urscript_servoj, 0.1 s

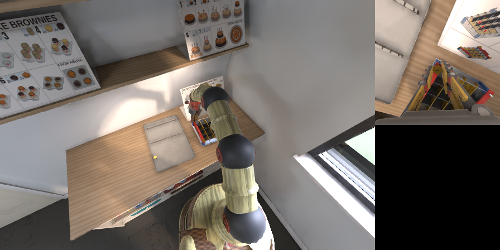R joints -5 52 26 59 0 43 138, 753 64 903, 0 0 -100, 73 -69 0, 23. Torso joints 386. Base. Camera 54 186 1865, 56 -5 -83, -9 -100 0
servoj([-0.0856, 0.9138, 0.4529, 1.0211, 0.0076, 0.7455, 2.4064])
rq_move(210)
set_torso([0.386])
set_base([0.000, 0.000, 0.0000])

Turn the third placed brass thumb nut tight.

servoj([-0.0868, 0.9163, 0.4511, 1.0183, 0.0037, 0.7500, 2.4971])
rq_move(232)
set_base([0.000, 0.000, 0.0002])
